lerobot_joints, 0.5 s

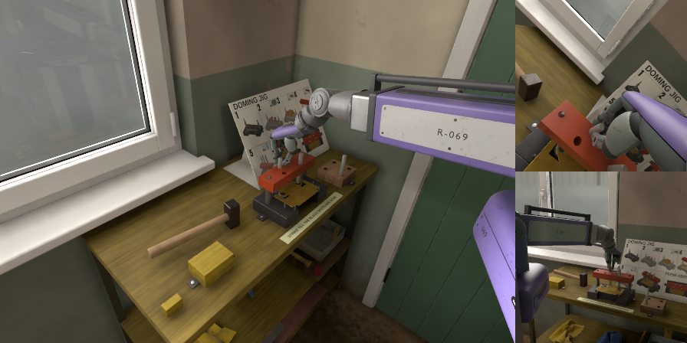R joints 37 80 31 12 -45 -24, 558 -332 911, -2 -3 -100, 94 -34 -1, 7, tips 14 36 122, 25 61 123, 6 55 122, -8 29 65, -17 31 57. Torso joints 703. Base. Camera 398 419 1367, 25 -80 -55, -95 -31 3
{"j1.pos": 37.0, "j2.pos": 79.9, "j3.pos": 30.6, "j4.pos": 12.4, "j5.pos": -44.7, "j6.pos": -23.7, "grip.pos": 7, "thumb_x.pos": 14.5, "thumb_y.pos": 36.2, "thumb_z.pos": 121.7, "index_x.pos": 24.6, "index_y.pos": 60.8, "index_z.pos": 122.6, "middle_x.pos": 5.9, "middle_y.pos": 54.8, "middle_z.pos": 122.3, "ring_x.pos": -8.3, "ring_y.pos": 28.9, "ring_z.pos": 65.2, "little_x.pos": -17.5, "little_y.pos": 30.8, "little_z.pos": 56.9, "t1.pos": 702.6, "forward.pos": 0.0, "left.pos": 0.0, "turn_left.pos": 0.0}

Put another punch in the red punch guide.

{"j1.pos": 37.0, "j2.pos": 79.8, "j3.pos": 30.6, "j4.pos": 12.4, "j5.pos": -44.7, "j6.pos": -23.7, "grip.pos": 26, "thumb_x.pos": 14.5, "thumb_y.pos": 29.0, "thumb_z.pos": 121.7, "index_x.pos": 24.1, "index_y.pos": 66.9, "index_z.pos": 122.8, "middle_x.pos": 5.9, "middle_y.pos": 67.1, "middle_z.pos": 122.3, "ring_x.pos": -8.9, "ring_y.pos": 30.4, "ring_z.pos": 74.8, "little_x.pos": -17.8, "little_y.pos": 31.0, "little_z.pos": 65.4, "t1.pos": 702.5, "forward.pos": 0.0, "left.pos": 0.0, "turn_left.pos": 0.0}
